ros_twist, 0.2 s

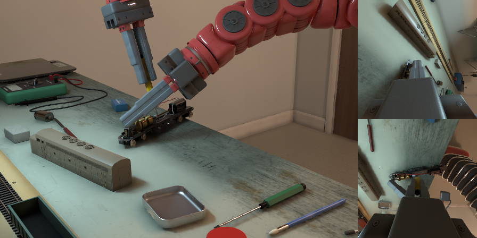R 580 -245 951, -11 27 -96, -99 -10 9, 10. L 654 -186 899, 79 -22 -57, 43 -45 78, 0. Camera 991 447 1140, -54 -78 -32, -82 58 -3

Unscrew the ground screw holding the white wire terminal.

right_twist: {linear: {x: 0.002, y: 0.001, z: 0.000}, angular: {x: 0.00, y: 0.00, z: 0.00}}
right_gripper: {position: 0.001}
left_twist: {linear: {x: 0.000, y: 0.000, z: 0.000}, angular: {x: 0.00, y: 0.00, z: 0.00}}
left_gripper: {position: 0.000}
